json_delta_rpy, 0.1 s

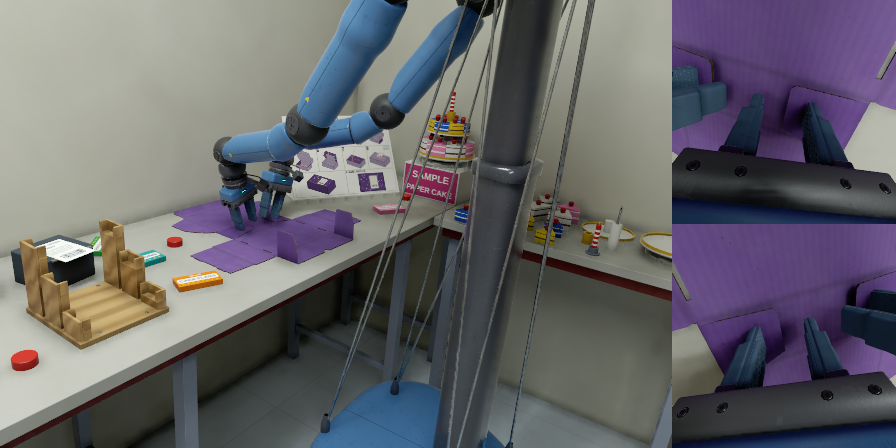R 565 -29 30, 1 31 -95, 3 95 31, 42. L 568 68 30, -1 -30 -95, 3 95 -30, 42. Camera -442 1144 559, 51 -79 -34, -82 -56 6

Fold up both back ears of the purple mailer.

{"right": {"position": {"x": 0.5, "y": 0.0, "z": 0.0}, "grip": 0.44}, "left": {"position": {"x": 0.5, "y": 0.0, "z": 0.0}}}
